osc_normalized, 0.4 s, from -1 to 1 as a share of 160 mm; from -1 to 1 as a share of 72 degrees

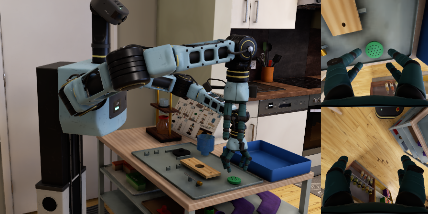R 524 -232 1214, 0 0 -100, 0 100 0, 112, tips 19 -66 131, 19 66 131, -19 66 131, -19 -66 131. L 539 292 896, 0 0 -100, 86 50 0, 56, tips 19 37 131, 19 -36 131, -19 -36 131, -19 36 131. Base. Camera 530 -1257 1509, -20 95 -23, 98 21 3

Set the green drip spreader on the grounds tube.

[0.000, 0.000, 0.000, 0.000, 0.000, 0.000, -1.00, 0.000, 0.000, 0.000, 0.000, 0.000, 0.000, 0.000, 0.000, 0.000, 0.000, 0.000, 0.000, -0.004, -0.006, -0.222, -0.006, -0.002, 0.000, -0.01, 0.000, 0.000, 0.000, 0.000, 0.000, 0.000, 0.000, 0.000, 0.000, 0.000, 0.000, 0.000, 0.000, 0.000, 0.000]
